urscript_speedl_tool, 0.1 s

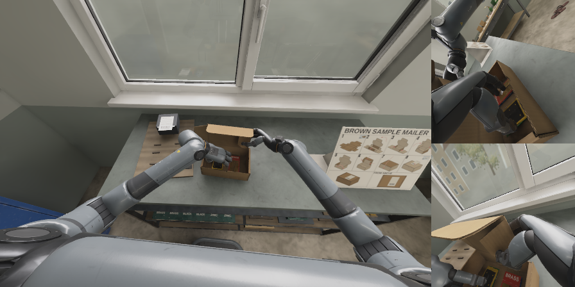R 134 537 435, -88 48 1, 1 0 100, 21, tips 17 32 121, 26 69 124, 6 70 123, -15 69 121. L 11 611 361, 4 96 27, -99 0 15, 71, tips 17 -3 124, 28 -92 125, 6 -90 125, -16 -90 121. Base. Head 5 52. Camera 1545, 0 79 62, 100 0 0

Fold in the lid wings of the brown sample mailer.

speedl(in_tool([-0.001, 0.015, 0.000, 0.00, 0.00, 0.00]), a=5) # right
rq_move(242) # right
set_thumb([0.000, 0.000, 0.000]) # right
set_index([-0.002, -0.011, -0.004]) # right
set_middle([0.000, -0.013, 0.000]) # right
set_ring([0.003, -0.011, 0.003]) # right
speedl(in_tool([0.006, 0.132, -0.151, -0.02, 0.10, -0.18]), a=5) # left
rq_move(67) # left
set_thumb([0.000, 0.000, 0.000]) # left
set_index([0.000, 0.000, 0.000]) # left
set_middle([0.000, 0.000, 0.000]) # left
set_ring([0.000, 0.000, 0.000]) # left
set_base([0.000, 0.000, 0.00])
set_head([0.00, 0.00])
